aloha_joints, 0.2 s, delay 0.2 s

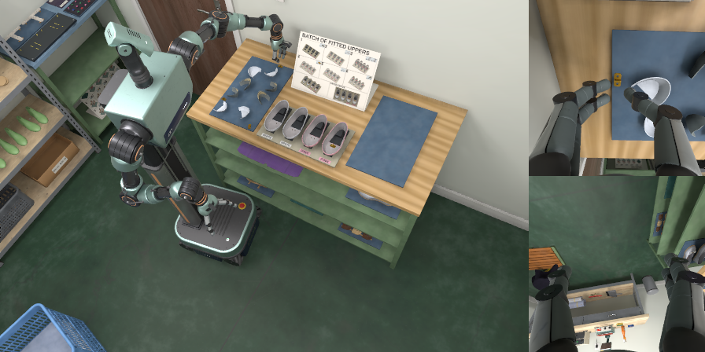R joints -21 9 140 7 -97 -67, 362 -253 166, 37 0 -93, 26 96 10, 126, tips 0 -75 146, 12 74 147, -12 74 147. L joints -19 70 51 87 -63 37, 252 750 73, 0 0 -100, -19 -98 0, 19, tips 0 19 145, 12 -17 147, -12 -17 147. Torso joints 876. Base. Camera 977 -771 1726, -28 42 -86, 93 35 -14
[-0.329, 1.226, 0.882, 1.526, -1.103, 0.645, 0.15, 0.000, 0.019, 0.145, 0.012, -0.017, 0.147, -0.012, -0.017, 0.147, -0.363, 0.164, 2.444, 0.119, -1.697, -1.164, 1.00, 0.000, -0.075, 0.146, 0.012, 0.074, 0.147, -0.012, 0.074, 0.147, 0.876, 0.000, 0.000, 0.000]

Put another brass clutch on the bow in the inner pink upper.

[-0.321, 1.213, 0.874, 1.513, -1.096, 0.644, 0.15, 0.000, 0.018, 0.145, 0.012, -0.017, 0.147, -0.012, -0.018, 0.147, -0.363, 0.164, 2.444, 0.119, -1.697, -1.164, 1.00, 0.000, -0.075, 0.146, 0.012, 0.074, 0.147, -0.012, 0.074, 0.147, 0.875, 0.000, 0.000, 0.000]
